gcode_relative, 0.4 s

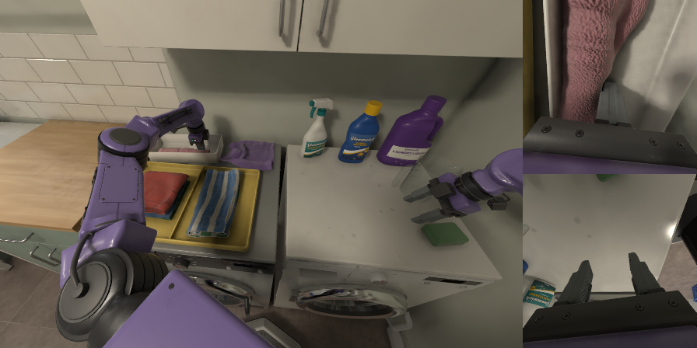R 610 -172 112, -5 39 -92, -89 -43 -14, 56. L 551 637 24, 7 11 -99, 85 51 12, 0. Base. Head 32 46. Camera 119 43 573, 59 37 -72, 53 -85 0

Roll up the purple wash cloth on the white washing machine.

T2 G91 G1 X7.0 Y1.2 Z26.7 A-0.3 B-2.9 C-0.5 S14.3
